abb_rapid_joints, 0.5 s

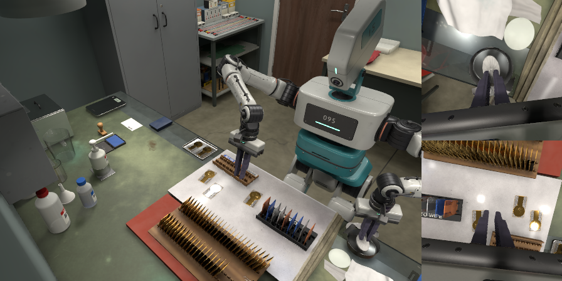R joints 129 37 -119 106 107 -74 62, 478 -174 158, 20 -3 -98, 0 -100 3, 15. L joints 89 72 -93 132 88 -88 87, 330 282 32, 0 0 -100, 45 -89 0, 10. Torso joints 250. Base. Camera 1140 313 942, -57 -55 -60, -68 73 -3
T_ROB_R: MoveAbsJ [128.5,36.8,-119.1,106.5,107.1,-74.3,61.6], vmax, fine, tool0;
T_ROB_R: g_MoveTo 15.0;
T_ROB_L: MoveAbsJ [89.4,72.3,-92.9,132.1,87.6,-87.7,86.6], vmax, fine, tool0;
T_ROB_L: g_MoveTo 9.5;
Set_torso [250.3];
Set_base [0.0,0.0,0.0];

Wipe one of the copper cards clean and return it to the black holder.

T_ROB_R: MoveAbsJ [124.1,19.7,-115.3,101.2,107.8,-71.2,73.4], vmax, fine, tool0;
T_ROB_L: MoveAbsJ [87.4,72.2,-94.3,131.7,84.9,-85.6,86.4], vmax, fine, tool0;
T_ROB_L: g_MoveTo 0.0;
Set_base [-0.1,0.0,0.0];
